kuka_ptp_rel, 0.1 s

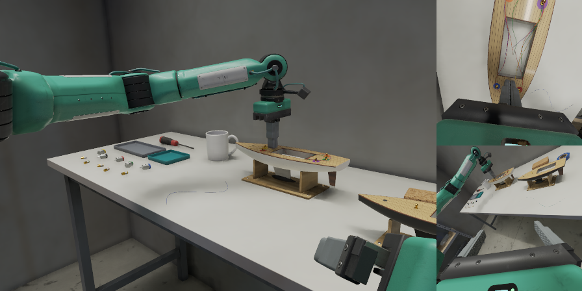R joints 44 21 -21 98 -88 87 -15, 608 -66 975, -2 90 -43, 89 -18 -42, 110. L joints 79 67 -69 68 -98 98 -46, 609 642 912, 0 0 -100, -71 -71 0, 0. Torso joints 537. Camera 477 -300 1153, -2 97 -25, 100 1 -4

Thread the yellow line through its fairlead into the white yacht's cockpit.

L: PTP_REL {A1 -0.29, A2 0.09, A3 0.10, A4 1.84, A5 -0.98, A6 -1.79, A7 1.65}
L: GRIP(5.0)
